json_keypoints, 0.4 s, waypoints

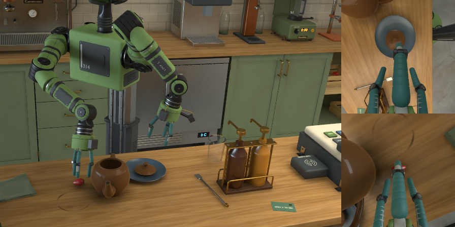R 498 199 43, 40 17 -90, 71 -68 19, 50. L 264 403 153, 13 -22 -97, -47 -87 13, 70. Camera 1703 1117 999, -82 -39 -42, -45 89 7
{"right": {"points": [449.4, 178.3, 151.3, 472.6, 222.7, 36.7, 522.5, 174.8, 49.8]}, "left": {"points": [249.0, 428.5, 269.6, 243.0, 363.1, 159.5, 285.5, 441.9, 147.4]}}

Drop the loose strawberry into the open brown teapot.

{"right": {"points": [460.0, 182.9, 127.3, 483.5, 227.5, 12.8, 533.2, 179.6, 26.0]}, "left": {"points": [248.8, 428.8, 269.5, 242.9, 363.3, 159.4, 285.4, 442.2, 147.3]}}
